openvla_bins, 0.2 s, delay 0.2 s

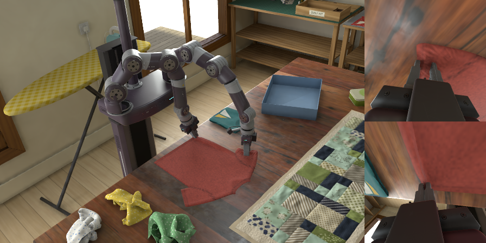R 69 74 1988, 33 62 72, -64 70 -31, 5. L 333 153 1860, 9 82 56, -26 56 -79, 26. Base. Camera 1214, -9 -82 -56

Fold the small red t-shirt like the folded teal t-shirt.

128 128 128 128 128 128 16 128 129 127 127 128 128 44 128 128 128
